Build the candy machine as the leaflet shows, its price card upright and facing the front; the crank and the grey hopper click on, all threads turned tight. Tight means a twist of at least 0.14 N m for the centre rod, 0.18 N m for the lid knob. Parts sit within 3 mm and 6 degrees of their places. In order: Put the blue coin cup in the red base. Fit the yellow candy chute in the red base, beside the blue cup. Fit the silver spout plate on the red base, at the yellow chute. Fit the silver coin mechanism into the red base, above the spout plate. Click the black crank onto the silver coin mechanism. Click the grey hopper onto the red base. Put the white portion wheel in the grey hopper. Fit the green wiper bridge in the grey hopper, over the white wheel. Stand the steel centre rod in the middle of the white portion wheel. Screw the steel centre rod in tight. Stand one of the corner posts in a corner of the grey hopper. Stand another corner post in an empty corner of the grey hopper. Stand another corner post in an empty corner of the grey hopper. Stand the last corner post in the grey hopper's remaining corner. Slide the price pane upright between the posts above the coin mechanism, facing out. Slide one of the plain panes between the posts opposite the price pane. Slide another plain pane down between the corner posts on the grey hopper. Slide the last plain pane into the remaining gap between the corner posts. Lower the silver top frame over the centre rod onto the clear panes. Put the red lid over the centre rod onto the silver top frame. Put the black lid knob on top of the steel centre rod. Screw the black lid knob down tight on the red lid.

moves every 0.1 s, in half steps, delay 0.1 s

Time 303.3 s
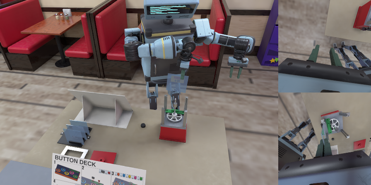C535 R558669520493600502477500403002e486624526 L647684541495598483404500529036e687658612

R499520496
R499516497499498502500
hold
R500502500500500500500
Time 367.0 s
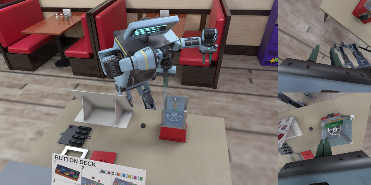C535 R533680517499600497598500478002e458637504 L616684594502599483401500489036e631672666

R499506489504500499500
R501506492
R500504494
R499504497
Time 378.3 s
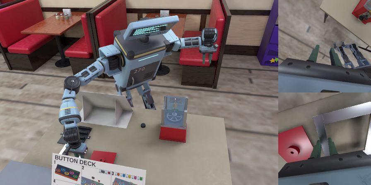C535 R399761448500600500403501523023e389672517 L616684594502599483401500489036e631672667

R500488500
hold
hold
hold
R500486500
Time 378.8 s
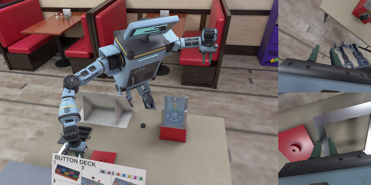C535 R399759448501600500403501523023e388671517 L616684594502599483401500489036e631672667

R500470500
R500446500
R500426500
R500406500
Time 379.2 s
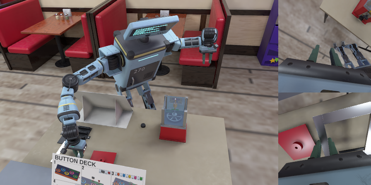C535 R399753448500600500403501523023e386669519 L616684594502599483401500489036e631672667

R500396500
R501390498
R501388498
R500388500e497478501
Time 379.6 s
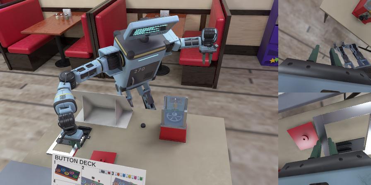C535 R399732448501600500403501523023e382666523 L616684594502599483401500489036e631672667

R502390501501498503500e501476498
R506392502501496503500e506478494
R513396505502492501500e511480493
R528408512500482500500e510480495
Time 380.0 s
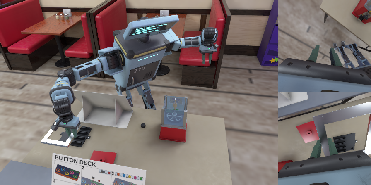C535 R400708448500600500402500522023e382661523 L616684594502599483401500489036e630671667

R545428522500470500500e507482498
R565450533502456501500
R579470540502446501500
R590486545499438502500
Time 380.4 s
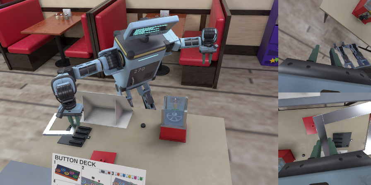C535 R409692453500600500400500501023e383658523 L616684594502599483401500489036e631672666

R597496550500434500500
R599498551502432501500
R599500551502432501500
R599500551500434500500e520486484
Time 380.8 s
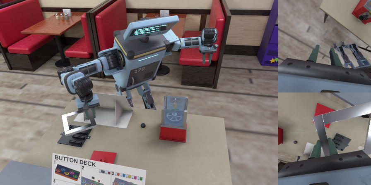C535 R429690463499600500411500454023e384657522 L616684594502599483401500489036e631672666

R599500551501434498500e526482479
R599498551503432499500e531478477
R600500549502432501500e539480471
R600498549500434500500e546476469 L500500500
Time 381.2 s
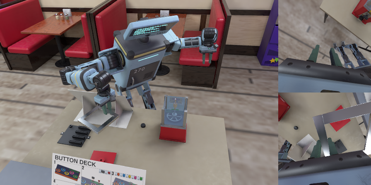C535 R450690474500600501445500417023e389654517 L616684594502599483401500489036e631672666

R599498551500434500500e551478469
R599498551500434500500e555480468
R600500549500434500500e562480468
R600498549501434498500e569474471
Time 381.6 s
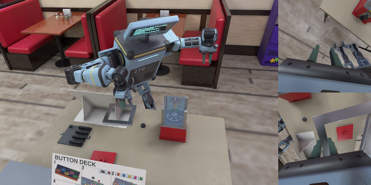C535 R472690485499600501492501400023e400649510 L616684594502599483401500489036e631672666

R599500551501434498500
R597498550500434500500
R597498550498434499500
R598498548501434498500e588482483
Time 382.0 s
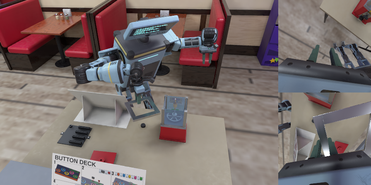C535 R493690496499600501541502409023e417645504 L616684594502599483401500489036e631672666

R600498549501434498500
R599498551501434498500
R595500549499436497500
R586498544499442497500e585494504
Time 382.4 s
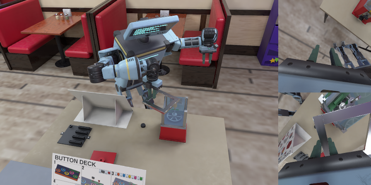C535 R514690506498600501580502440023e438642501 L616684594502599483401500489036e631672666

R574498538501450498500e573492508
R552498526501464498500e552496507
R533498515501478498500e530502504
R516498508499490497500
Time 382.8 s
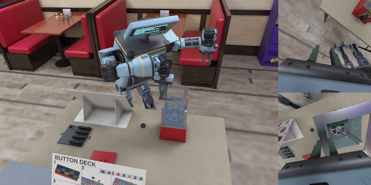C535 R530690515498600501596502474023e455642502 L616684594502599483401500489036e631672666

hold
hold
hold
R500500494
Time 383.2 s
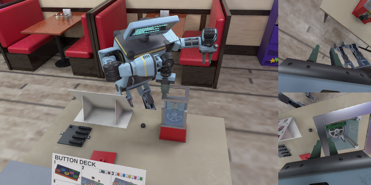C535 R532690516499600500598501478023e457642502 L616684594502599483401500489036e630672667

R498502487
R496504480499500497500
R496506473
R496510475499500497500
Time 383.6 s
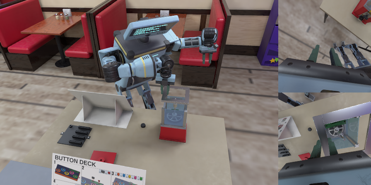C535 R532691512500600500598500478023e456642502 L616684594502599483401500489036e631672667

R498516482499500497500
R499522491
R499526497
R499526502
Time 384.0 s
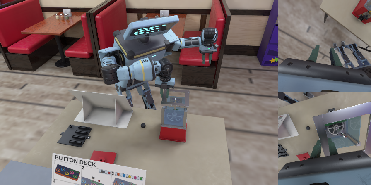C535 R531695509500600500598500478023e454645501 L616684594502599483401500489036e631672667

R502526501
R500524500
R500520500
R500514500
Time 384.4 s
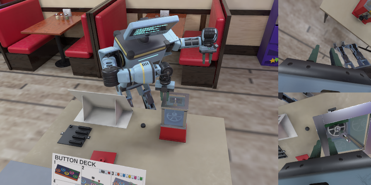C535 R531701509500600500598500478023e454648500 L616684594502599483401500489036e631672667

R500512500
R500512500
R500512500e500500500
R500508500e500500500
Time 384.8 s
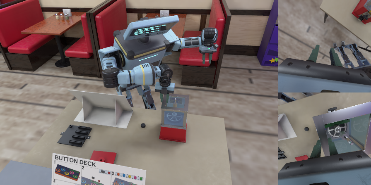C535 R531705509500600500598500478023e454650500 L616684594502599483401500489036e630671667

R500504500
hold
R500502500
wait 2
R500504500500500500513
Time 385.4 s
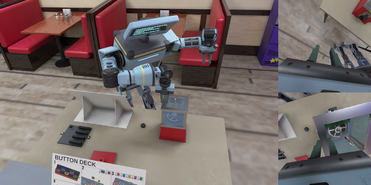C535 R531705509500600499598500478023e454650499 L616684594502599483401500489036e630672667

hold
hold
hold
R500494500
R500486500
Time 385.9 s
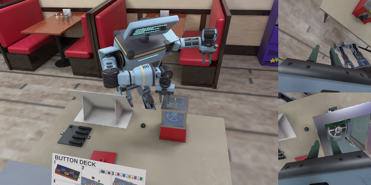C535 R531705509500600499598500478036e454650499 L616684594502599483401500489036e630672667

R500472500
R500460500
R499460502
R500468500e500476506
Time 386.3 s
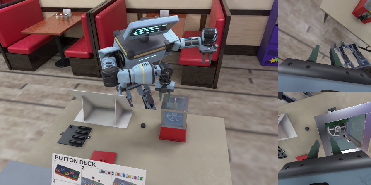C535 R531700509500600500598500478036e454648500 L616684594502599483401500489036e630672667

R500480500e501482504
hold
hold
hold
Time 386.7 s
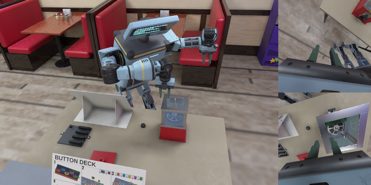C535 R531695509500600499598499478036e454645501 L616684594502599483401500489036e631672667

hold
R489500494500508500503
R477500486500518500507
R458500473500532500500
